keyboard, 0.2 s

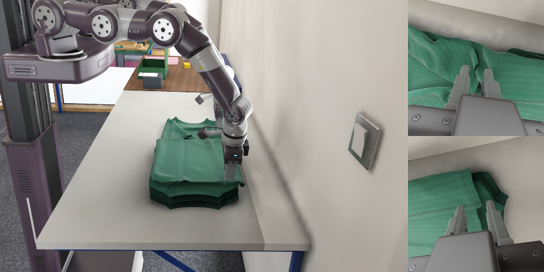R 99 527 905, -2 98 22, 4 22 -97, 32. L 85 538 1258, -1 99 11, 5 11 -99, 22. Base. Camera 632, 2 41 91, 100 -5 0

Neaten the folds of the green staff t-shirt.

R> f8 i1 L> a1 f14 s2
